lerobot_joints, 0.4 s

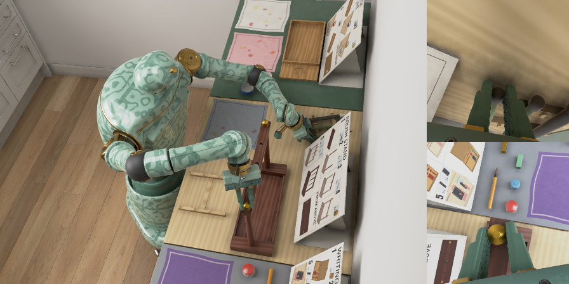R joints 150 24 -122 75 -116 113 -125, 638 -258 318, 30 -38 -87, -80 -60 -1, 20. L joints 72 36 -55 95 74 -120 -65, 648 276 19, 42 28 -87, -55 84 0, 15. Torso joints 183. Base. Camera 1033 -888 1627, -37 49 -79, 87 47 -12
{"right_j1.pos": 150.2, "right_j2.pos": 24.3, "right_j3.pos": -121.7, "right_j4.pos": 75.4, "right_j5.pos": -115.8, "right_j6.pos": 113.2, "right_j7.pos": -124.9, "right_grip.pos": 19, "left_j1.pos": 71.8, "left_j2.pos": 36.2, "left_j3.pos": -54.9, "left_j4.pos": 94.8, "left_j5.pos": 74.3, "left_j6.pos": -119.9, "left_j7.pos": -64.6, "left_grip.pos": 14, "t1.pos": 182.8, "forward.pos": 0.0, "left.pos": 0.0, "turn_left.pos": 0.0}

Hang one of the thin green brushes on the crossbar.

{"right_j1.pos": 148.9, "right_j2.pos": 25.5, "right_j3.pos": -121.3, "right_j4.pos": 77.2, "right_j5.pos": -116.2, "right_j6.pos": 111.7, "right_j7.pos": -122.7, "right_grip.pos": 0, "left_j1.pos": 71.8, "left_j2.pos": 36.0, "left_j3.pos": -55.0, "left_j4.pos": 94.3, "left_j5.pos": 74.1, "left_j6.pos": -119.7, "left_j7.pos": -64.7, "left_grip.pos": 0, "t1.pos": 182.5, "forward.pos": -0.1, "left.pos": 0.0, "turn_left.pos": 0.0}
